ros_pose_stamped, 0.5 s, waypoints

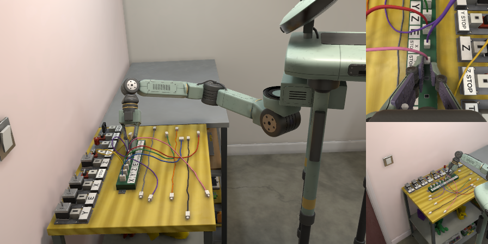R 793 112 52, -16 53 -83, 96 30 1, 12. Base. Camera 155 1284 754, 30 -86 -42, -95 -31 -5
pose: {position: {x: 0.7934, y: 0.1119, z: 0.0516}, orientation: {x: -0.567, y: -0.771, z: -0.174, w: 0.232}}
gripper: {position: 0.0118}
base: {forward: 0.0000, left: 0.0000, turn_left: 0.000}

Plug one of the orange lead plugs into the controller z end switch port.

pose: {position: {x: 0.7934, y: 0.1118, z: 0.0516}, orientation: {x: -0.567, y: -0.770, z: -0.174, w: 0.232}}
gripper: {position: 0.0268}
base: {forward: 0.0001, left: -0.0001, turn_left: 0.000}
